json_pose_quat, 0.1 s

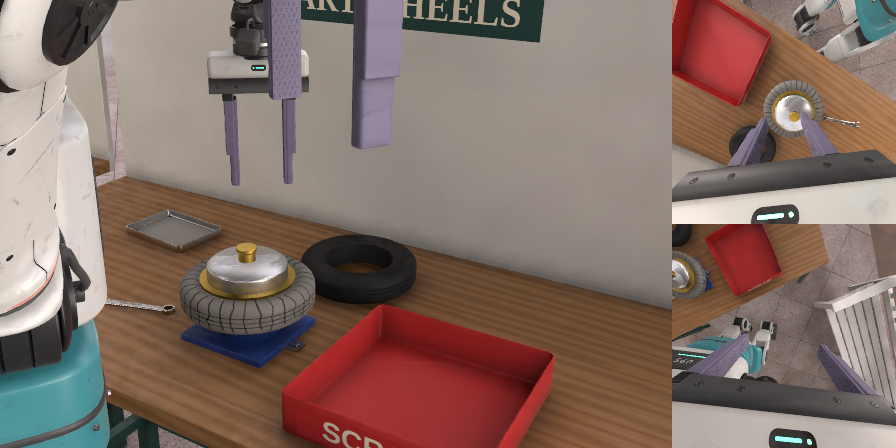R 279 -277 491, 0 0 -100, 0 -100 0, 128. L 409 191 272, 0 0 -100, -94 34 0, 60. Base. Camera 53 -747 620, 41 82 -39, 90 -44 1
{"right": {"position": [0.279, -0.277, 0.491], "rotation": [0.001, -1.000, 0.001, -0.001], "gripper": 0.128}, "left": {"position": [0.409, 0.191, 0.272], "rotation": [0.001, -0.575, 0.818, -0.003], "gripper": 0.060}, "base": [0.000, 0.000, 0.000]}

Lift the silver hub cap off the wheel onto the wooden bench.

{"right": {"position": [0.280, -0.277, 0.492], "rotation": [0.000, -1.000, 0.001, 0.000]}, "left": {"position": [0.403, 0.217, 0.222], "rotation": [0.000, -0.376, 0.927, -0.003]}}
